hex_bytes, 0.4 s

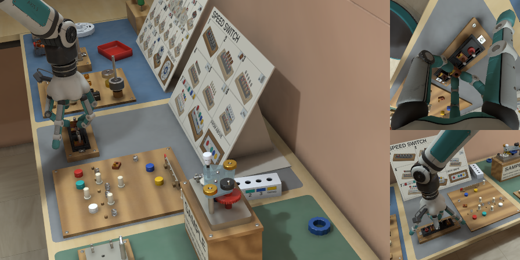R -357 791 1425, 0 100 0, 100 0 6, 21, tips 0 -18 132, 104 -34 137, 11 15 133, -11 14 132, -106 -35 135. Camera 1642, -3 50 87, 100 6 0

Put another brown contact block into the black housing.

7F77FC882800800800E4F800800800800800800800800800800800800800800800
